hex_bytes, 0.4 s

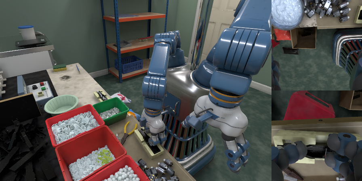R 58 467 433, 0 100 3, 45 3 -89, 24, tips 0 -25 108, 16 22 110, -15 23 110. L 179 301 264, 0 100 0, -55 0 83, 115, tips 0 72 116, 15 -71 117, -15 -71 117. Camera 510, 0 52 85, 100 1 0

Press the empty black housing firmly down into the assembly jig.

8007F881E800800800C8B800800800800800800800800800800800800800800800000800800800800800800800800800
